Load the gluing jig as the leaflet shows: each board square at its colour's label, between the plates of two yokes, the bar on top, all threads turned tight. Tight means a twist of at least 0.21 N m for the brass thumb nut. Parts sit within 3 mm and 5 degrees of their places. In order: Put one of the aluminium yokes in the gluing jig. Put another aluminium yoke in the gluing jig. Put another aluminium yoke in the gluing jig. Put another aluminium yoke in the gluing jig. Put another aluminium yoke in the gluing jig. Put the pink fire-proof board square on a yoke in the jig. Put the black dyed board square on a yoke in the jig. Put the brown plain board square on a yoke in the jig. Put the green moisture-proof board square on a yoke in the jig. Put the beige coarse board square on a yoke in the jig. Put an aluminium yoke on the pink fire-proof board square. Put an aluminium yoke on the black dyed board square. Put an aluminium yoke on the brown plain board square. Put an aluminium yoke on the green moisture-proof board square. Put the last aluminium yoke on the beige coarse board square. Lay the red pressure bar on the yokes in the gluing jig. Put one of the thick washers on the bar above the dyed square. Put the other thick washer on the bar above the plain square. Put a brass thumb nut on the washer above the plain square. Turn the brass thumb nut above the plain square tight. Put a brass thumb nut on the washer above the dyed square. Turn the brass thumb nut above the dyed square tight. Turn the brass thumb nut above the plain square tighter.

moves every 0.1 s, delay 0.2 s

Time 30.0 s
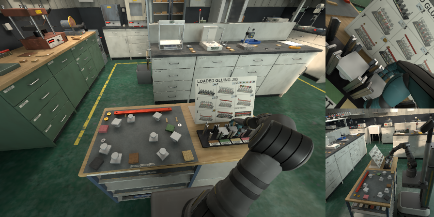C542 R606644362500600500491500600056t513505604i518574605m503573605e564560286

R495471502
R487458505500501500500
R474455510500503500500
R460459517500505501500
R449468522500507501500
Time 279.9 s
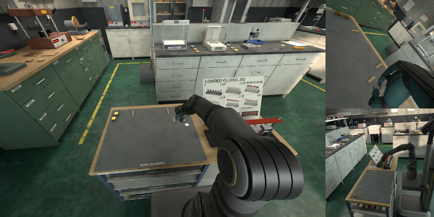C542 R529623368499600500468499595009t514523591i515553592m505537553e537550270

R574488499500507500500
R574488498499507500500
R573489497499506500500
R573489496500506499500
R573490496500506499500
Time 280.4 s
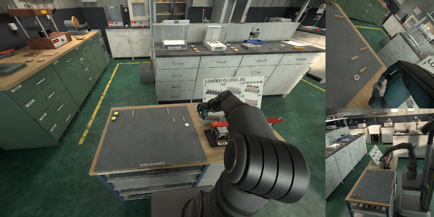C542 R559618367499600500477500597009t514523591i515553592m505537553e541550272

R574491495500506500500
R574492495500506500500
R574494495500506500500
R573495495500506499500
R572498496500505500500
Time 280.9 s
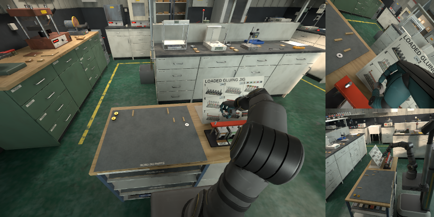C542 R593614365499600500485500599009t514523591i515553592m505537553e548553280

R571500497500504500500
R562505498500503500500
R549510499
R531512500
hold
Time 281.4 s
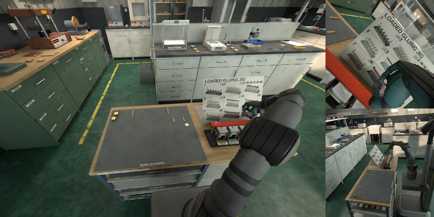C541 R616615364499600500490500600009t514523591i515553592m505537553e561560290

hold
hold
hold
hold
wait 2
R499500501
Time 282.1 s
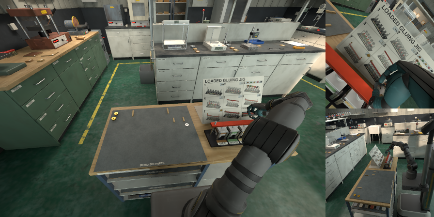C541 R620617364499600500490500600009t514523591i515553592m505537553e564562291

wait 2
B500496500
B500485500
R501500500 B500469500
B500453500
Rt499505498i501494497m500501499 B500443500
B500440500
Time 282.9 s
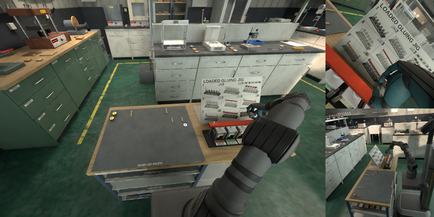C541 R625616364500600500491500600009t514523591i515553592m505537553e571562292

B500443499
B500451499
B499464500
B499481500
hold
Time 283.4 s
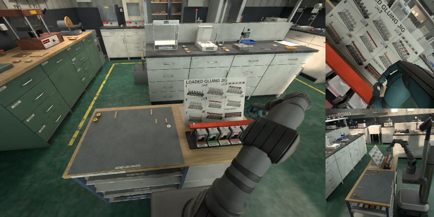C542 R625617365499600500492500600010t513523591i515553592m505538553e568562294

hold
hold
hold
hold
hold
